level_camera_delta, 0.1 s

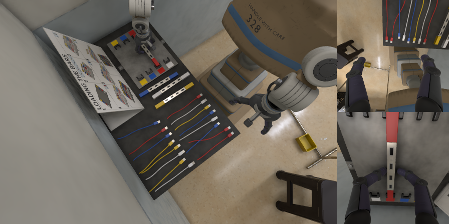R -117 831 546, -5 100 8, -81 1 -58, 24, tips 0 -22 146, 0 18 147. L 279 611 141, 0 100 0, -66 0 75, 126, tips 0 75 146, 0 -74 147. Base. Camera 860, 0 97 25, 100 0 0

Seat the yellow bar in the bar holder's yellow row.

R502494501500500500499t500502500i500501500 L500500500500500500500 B500500500
